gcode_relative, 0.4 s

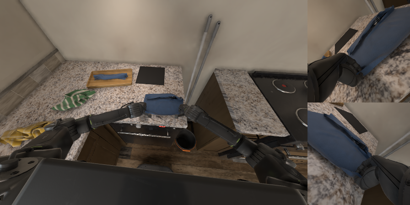R 489 -141 924, 1 1 -100, 100 9 1, 4, tips 14 36 100, 17 51 103, 4 54 103, -11 56 102, -24 58 92. L 480 112 924, 1 0 -100, -100 8 -1, 1, tips 14 -37 100, 17 -49 103, 4 -52 103, -11 -52 103, -23 -54 91. Base. Head 6 54. Camera 125 7 1542, 58 6 -81, 10 -100 0

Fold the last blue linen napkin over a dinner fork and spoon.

T1 G91 G1 X2.4 Y0.6 Z-0.6 A-0.2 B-0.4 C0.0 S18.1
T1 M100 (thumb) 0.0 1.0 0.1
T1 M100 (index) 0.4 -0.1 0.5
T1 M100 (middle) -0.3 -1.0 0.3
T1 M100 (ring) 0.0 -3.9 0.0
T1 M100 (little) 0.9 -3.9 0.0
T2 G91 G1 X1.6 Y-0.1 Z-0.4 A0.0 B-0.6 C0.0 S18.2
T2 M100 (thumb) -1.1 10.5 3.2
T2 M100 (index) 0.0 -5.6 1.2
T2 M100 (middle) 0.0 -2.4 1.9
T2 M100 (ring) 0.0 -3.7 0.0
T2 M100 (little) -0.1 -3.7 0.0
